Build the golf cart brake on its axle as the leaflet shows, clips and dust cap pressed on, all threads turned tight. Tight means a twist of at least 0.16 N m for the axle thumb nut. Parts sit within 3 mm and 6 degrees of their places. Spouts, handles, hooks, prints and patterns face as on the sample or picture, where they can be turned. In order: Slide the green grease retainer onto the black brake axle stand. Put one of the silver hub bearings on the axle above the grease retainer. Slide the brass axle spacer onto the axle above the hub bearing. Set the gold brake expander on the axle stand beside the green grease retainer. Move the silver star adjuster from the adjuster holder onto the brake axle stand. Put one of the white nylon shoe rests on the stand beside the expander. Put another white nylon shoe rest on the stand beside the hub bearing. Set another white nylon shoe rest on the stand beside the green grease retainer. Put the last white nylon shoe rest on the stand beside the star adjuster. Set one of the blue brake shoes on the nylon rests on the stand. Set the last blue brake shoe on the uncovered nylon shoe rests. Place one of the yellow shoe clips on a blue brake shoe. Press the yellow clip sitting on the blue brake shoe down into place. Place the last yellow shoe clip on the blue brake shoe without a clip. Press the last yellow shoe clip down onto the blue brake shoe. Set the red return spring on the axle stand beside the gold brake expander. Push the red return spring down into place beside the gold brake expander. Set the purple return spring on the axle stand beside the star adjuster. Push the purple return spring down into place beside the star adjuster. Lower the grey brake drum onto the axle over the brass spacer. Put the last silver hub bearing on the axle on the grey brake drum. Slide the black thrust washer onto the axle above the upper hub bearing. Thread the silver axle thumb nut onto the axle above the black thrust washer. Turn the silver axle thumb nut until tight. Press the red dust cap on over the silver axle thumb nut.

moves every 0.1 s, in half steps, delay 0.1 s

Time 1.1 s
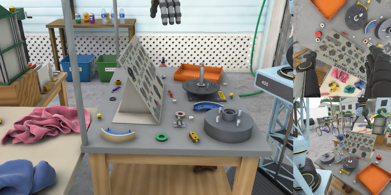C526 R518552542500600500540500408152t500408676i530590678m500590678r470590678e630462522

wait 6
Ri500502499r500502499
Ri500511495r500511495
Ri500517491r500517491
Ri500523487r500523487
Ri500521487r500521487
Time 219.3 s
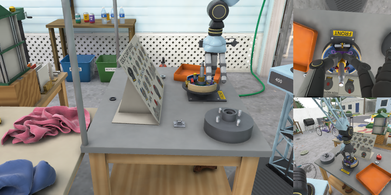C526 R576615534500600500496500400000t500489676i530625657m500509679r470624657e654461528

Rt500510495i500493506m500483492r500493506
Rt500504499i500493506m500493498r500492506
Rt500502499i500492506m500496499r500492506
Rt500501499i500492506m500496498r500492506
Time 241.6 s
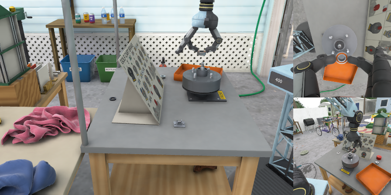C526 R565592537495600491402497521030t500471658i530606672m500525661r470596676e662459523

R504522488
R500518498
R500514502
R500510500
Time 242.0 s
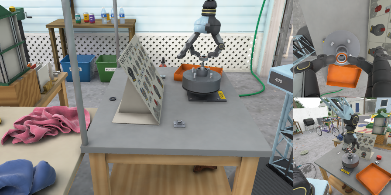C526 R565596535495599491403498524030t500471658i530606672m500525661r470596676e660459523

hold
R498502500
hold
hold
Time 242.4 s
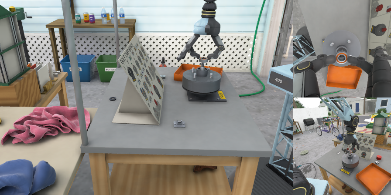C526 R565597535495599490403498524030t500471658i530606672m500525661r470596676e659459523

hold
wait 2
R500504502500500502500
R500512502
R500518502
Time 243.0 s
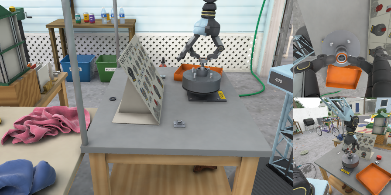C526 R565598535494599490403497524030t500471658i530606672m500525661r470596676e659459523

R500522500
R500522500
R502522500
R500522500
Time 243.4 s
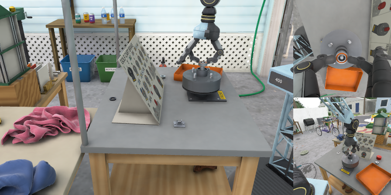C526 R565603535494599490403497524030t500471658i530606672m500525661r470596676e656460523

R500522500
R500518500
R500514500
hold
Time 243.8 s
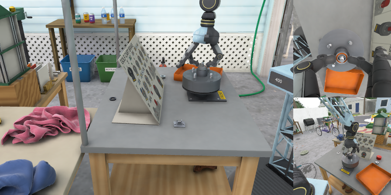C526 R565607535494599490403497524030t500471658i530606672m500525661r470596676e653461524

hold
hold
Rt500504498i500502499m500492497
Rt500501499i500501500m500497499
Rt500499500m500501500
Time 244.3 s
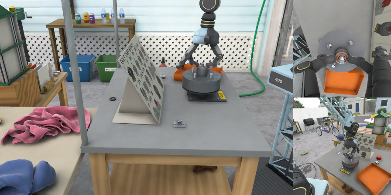C526 R565607535494599490403497524030t500471658i530606671m500525661r470596676e653461524

hold
Rt500499500m500502500
Rt500497500i500506496m500504500r500510495
Rt500494500i500508495m500507500r500519489
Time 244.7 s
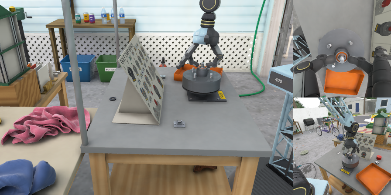C526 R565607535494599490403497524033t500470658i530606672m500526661r470597675e653461524

Rt500493500i500514490m500507499r500520488
Rt500495500i500509493r500518488
Rr500511492
R500498500i500510491m500499500r500509493
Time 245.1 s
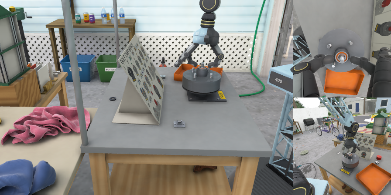C526 R565607535494599490403497524045t500464658i530615665m500533660r470620661e653461524

R500488500500502500500t500499501m500499500
R496472500500506500500t500501501i500508493m500496499r500501499
R476448497500514500500t500501500i500507494m500499500r500501499
R452432496502522498500t500499500
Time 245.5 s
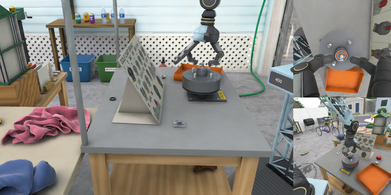C526 R563601535494599491404497529043t500464659i530619662m500531660r470623658e656460523

R428430495502526498500t500502499i500504496m500497499r500499501
R410438494502528498500t500500499i500503497m500501500r500501499
R398444494502528498500t500499500m500500501
R394450494502528496500t500501499i500502498m500498499r500499501
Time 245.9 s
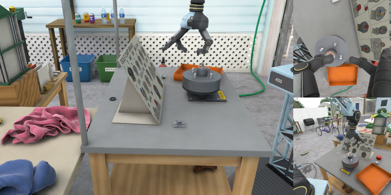C526 R546588534494600494412498548042t500465658i530621661m500530660r470624657e649462523

R394456492502528498500t500504499i500499501m500493498r500493506
R392460492502528498500i500494504m500492497
R390462492502526498500t500501500i500505496m500503501r500502498
R388466494502526500500
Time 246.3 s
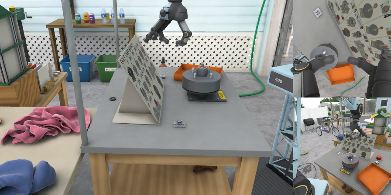C526 R523578532496600496424499564034t500467657i530617663m500525658r470619662e633467522

R388472494502526500500m500507502
R390474494502528498500e410546498
R386480494502528498500i500502498
R386486494502526500500
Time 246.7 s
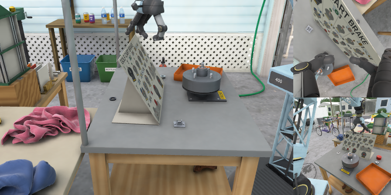C526 R499573531497600498438500579041t500466658i530623659m500531660r470625657e613477521

R390490492500524500500
R394492492500524498500i500503497
R402494494502522498500
R412494495502520500500
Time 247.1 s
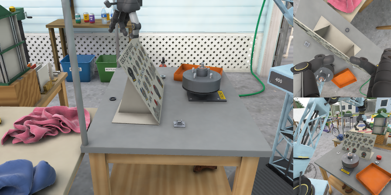C526 R477571529499600499453500588042t500466657i530622659m500531660r470625657e593493519

R420496495500518500500
R436528496500516500500
R450570496500514500500
R470596497500510500500
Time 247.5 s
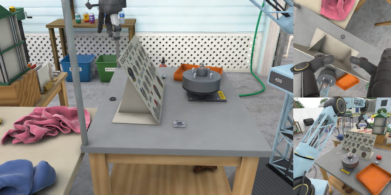C526 R463576528500600500464500593042t500466657i530622659m500531660r470625657e579510519

R486608499500506502500
R494614500
R498614498500502502500
R498616500500502500500
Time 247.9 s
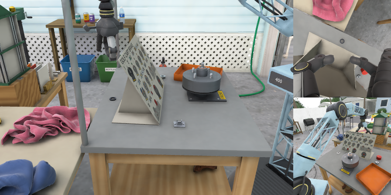C526 R461600528500600500467500595042t500466657i530622659m500531660r470625657e575515518

R498616500500502500500
R500612500
R500606500500502502500
R500590500
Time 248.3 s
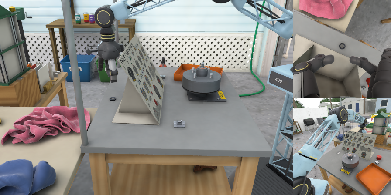C526 R461624528500600500469500595042t500466657i530622659m500531660r470625657e571522518

R500568500500502500500
R500544500
R500530500
R500518500500500502500
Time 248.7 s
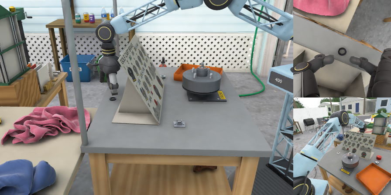C526 R461635528501600500470500595042t500466657i530622659m500531660r470625657e569526517

R500512500
R500506500
R500504500
hold
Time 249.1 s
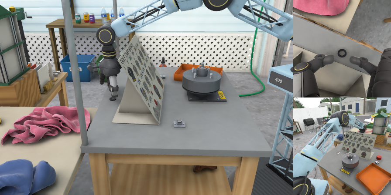C526 R461637528500600500470500595042t500466657i530622659m500531660r470625657e568527517

hold
R502500500
hold
hold
hold
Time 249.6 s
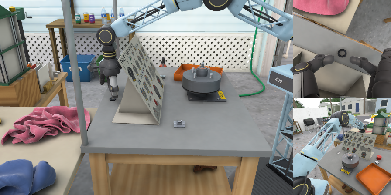C526 R461637528500600500470500595042t500466657i530622659m500531660r470625657e568527517

R500508500
R500516500
R502526500
R502528500
R500524500
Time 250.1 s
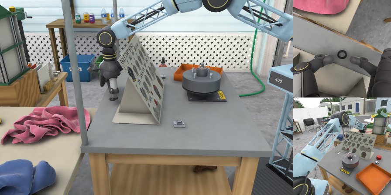C526 R461641528500600500470500595042t500466657i530622659m500531660r470625657e567529517

R500516500
hold
R500502500
hold
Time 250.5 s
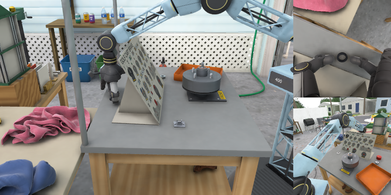C526 R461644528500600500470500595042t500466657i530622659m500531660r470625657e567530517

hold
Rt500503500i500502498m500499500
Rt500506500m500495500
hold
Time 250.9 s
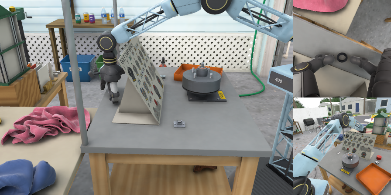C526 R461644528500600500470500595039t500468657i530621660m500530660r470625657e567530517

Ri500503497m500495500
Rt500503500m500495500
Rm500495500
Rt500503500m500496500
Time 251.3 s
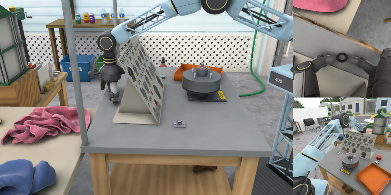C526 R461644528500600500470500595028t500472658i530621661m500524660r470625657e567530517

Rt500503500m500496500
Rt500504500m500496500
Rt500499500m500499500
Rt500500499i500503497m500498499r500498501
Rt500502499i500499500m500496498r500493506
R500500500t500502499i500497503r500493506
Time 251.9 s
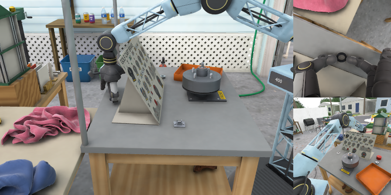C526 R461644528500600500470500595024t500473658i530620661m500521660r470624658e567530517

R500492500t500503499i500496503m500495499r500492506
R500486500t500503499i500498502r500492506
R500476500t500504498i500497502m500495498r500492506
R500464500500498500500t500505498i500493505m500494497r500492505
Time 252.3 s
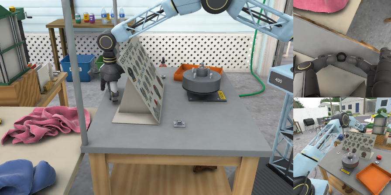C526 R461642528500600500470500595023t500474658i530615665m500520660r470614665e567528517

R500440500500496500500i500493505r500492505
R502418500500494500500i500492505r500492505
R502402500500492500500r500492505
R500394500500490498500i500496502r500492505
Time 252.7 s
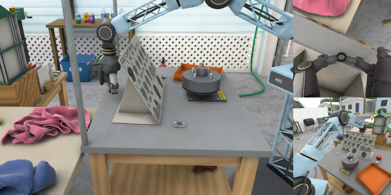C526 R461628528499600500466500594023t500474658i530607671m500520660r470605671e571521517

R500390500500490498500i500495503r500493504
R498390502500492498500
R498390502500490500500i500495503
R498390502500490500500
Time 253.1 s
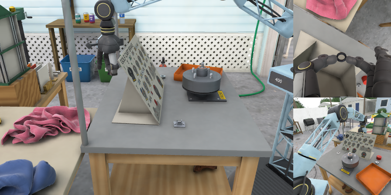C526 R461605528500600500460500592023t500474658i530602674m500520660r470598675e575515518

R498390504500486498500
R500394506500482498500
R524414509500474498500
R554432508500466500500
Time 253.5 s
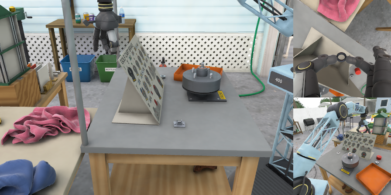C526 R461583529500600500450500586023t500474658i530600675m500520660r470597676e577511520

R578444503500464500500
R588454499500464500500
R596464498500464498500
R602466498500464498500
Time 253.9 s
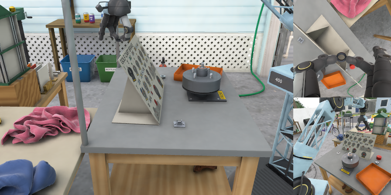C526 R477572530499600500429499570023t500474658i530600675m500520660r470597676e595491520

R606474498500464498500
R608486500500464498500
R610496502500464498500
R610504504500462498500
